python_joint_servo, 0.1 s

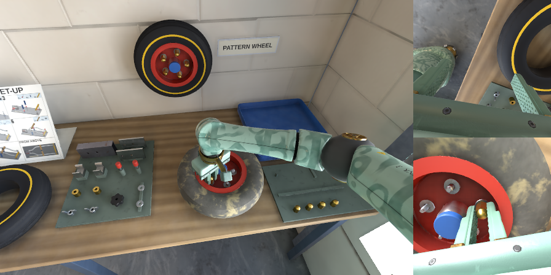R joints 62 19 -84 81 92 -98 -118, 455 -78 100, 0 0 -100, -51 86 0, 16. L joints 92 93 -110 99 -117 84 82, 317 554 201, -1 0 -100, 98 18 -1, 96. Torso joints 458. Base. Head -9 47. Camera 110 -12 675, 67 -10 -73, -15 -99 0
right.servo_j([1.081, 0.331, -1.464, 1.407, 1.601, -1.708, -2.065])
right.gripper.move(0.016)
left.servo_j([1.612, 1.628, -1.917, 1.729, -2.046, 1.458, 1.438])
left.gripper.move(0.096)
torso.move(0.458)
base.move(0.000, 0.000, 0.000)
head.move(-0.151, 0.822)

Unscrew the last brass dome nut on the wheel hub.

right.servo_j([1.078, 0.332, -1.456, 1.407, 1.598, -1.713, -2.515])
right.gripper.move(0.009)
left.servo_j([1.612, 1.627, -1.917, 1.729, -2.047, 1.458, 1.439])
head.move(-0.154, 0.821)
